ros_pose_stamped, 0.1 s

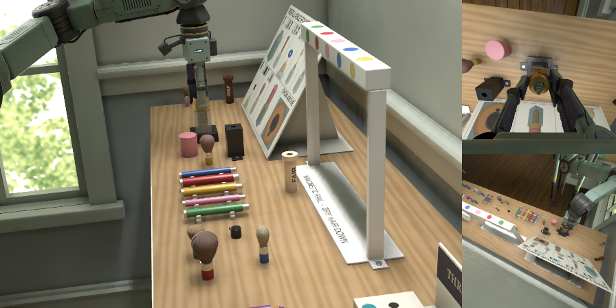R 687 202 102, 0 0 -100, -15 99 0, 38. Camera 705 -1260 517, 3 93 -36, 100 -6 -7
pose: {position: {x: 0.6871, y: 0.2021, z: 0.1022}, orientation: {x: 0.077, y: -0.997, z: 0.001, w: 0.000}}
gripper: {position: 0.0384}

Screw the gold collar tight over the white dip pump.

pose: {position: {x: 0.6870, y: 0.2022, z: 0.1022}, orientation: {x: 0.067, y: -0.998, z: 0.001, w: 0.000}}
gripper: {position: 0.0305}
